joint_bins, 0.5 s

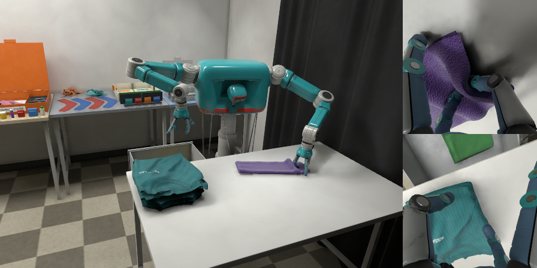R joints 71 91 -80 137 88 -72 24, 307 -338 1020, 0 1 -100, 79 61 0, 60, tips 0 -36 123, 95 0 110, 0 37 123, -93 0 111. L joints 41 59 -66 95 71 -66 -53, 409 328 812, -2 -9 -100, 11 99 -9, 3, tips 0 3 120, 76 0 122, 0 -13 119, -78 0 121. Torso joints 536. Base. Camera 1773 -472 1615, -91 15 -39, 15 99 3

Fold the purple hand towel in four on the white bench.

128 128 128 128 128 128 128 121 128 128 128 128 128 128 128 128 128 128 128 128 132 132 130 139 127 121 137 0 128 128 128 128 128 128 128 128 128 129 128 128 128 128 128 128
